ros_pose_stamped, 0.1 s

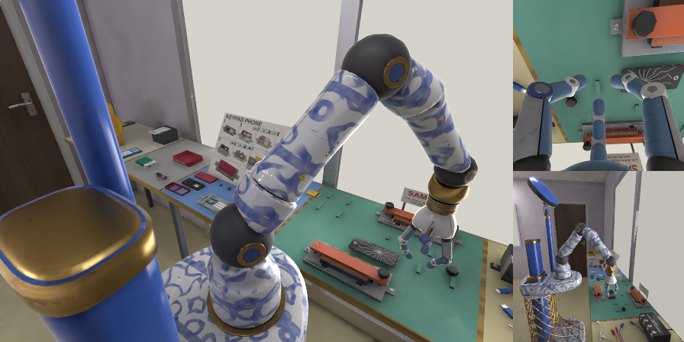R 429 -283 94, -1 0 -100, 62 79 0, 38, tips 0 -27 146, 23 13 147, -23 14 147. Base. Camera -211 -231 623, 71 51 -48, 57 -82 -3
pose: {position: {x: 0.4294, y: -0.2827, z: 0.0943}, orientation: {x: -0.326, y: -0.945, z: 0.000, w: 0.005}}
gripper: {position: 0.0382}
thumb: {thumb_x: 0.0000, thumb_y: -0.0271, thumb_z: 0.1463}
index: {index_x: 0.0235, index_y: 0.0134, index_z: 0.1465}
middle: {middle_x: -0.0232, middle_y: 0.0140, middle_z: 0.1469}
base: {forward: 0.0000, left: 0.0000, turn_left: 0.000}

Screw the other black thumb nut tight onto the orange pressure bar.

pose: {position: {x: 0.4594, y: -0.3117, z: 0.0932}, orientation: {x: -0.208, y: -0.978, z: 0.001, w: 0.001}}
gripper: {position: 0.0383}
thumb: {thumb_x: 0.0000, thumb_y: -0.0270, thumb_z: 0.1463}
index: {index_x: 0.0233, index_y: 0.0135, index_z: 0.1466}
middle: {middle_x: -0.0231, middle_y: 0.0139, middle_z: 0.1469}
base: {forward: -0.0001, left: 0.0000, turn_left: 0.000}
